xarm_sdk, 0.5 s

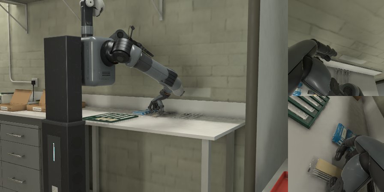R 607 -40 22, 3 1 -100, 6 100 1, 21, tips 18 20 108, 26 72 109, 6 44 75, -13 40 66. L 592 22 418, 7 -86 -51, -90 -28 35, 96, tips 17 13 122, 29 -106 123, 6 -107 125, -18 -107 121. Base. Camera -1078 -1301 308, 77 63 -8, 63 -78 0
right.set_servo_cartesian([607.4, -40.2, 22.3, 179.2, 1.5, 176.8])
right.set_gripper_position(187)
right.move_thumb(17.6, 20.4, 107.8)
right.move_index(26.3, 72.4, 109.2)
right.move_middle(5.6, 43.8, 75.0)
right.move_ring(-13.1, 40.5, 66.3)
left.set_servo_cartesian([591.7, 21.8, 417.7, 145.6, -52.2, -44.2])
left.set_gripper_position(850)
left.move_thumb(16.9, 12.6, 122.0)
left.move_index(29.1, -106.0, 123.5)
left.move_middle(5.6, -106.9, 124.6)
left.move_ring(-18.0, -107.0, 121.0)
base.move(0.0, 0.0, 0.0)

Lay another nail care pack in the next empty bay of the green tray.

right.set_servo_cartesian([605.4, -41.4, 6.5, 180.7, -2.0, 177.2])
right.move_thumb(17.1, 20.0, 107.7)
right.move_index(26.1, 73.0, 108.6)
right.move_middle(5.6, 43.5, 74.3)
right.move_ring(-13.3, 40.5, 65.8)
left.set_servo_cartesian([591.5, 21.9, 417.9, 145.6, -52.2, -44.2])
base.move(0.0, -0.1, 0.0)
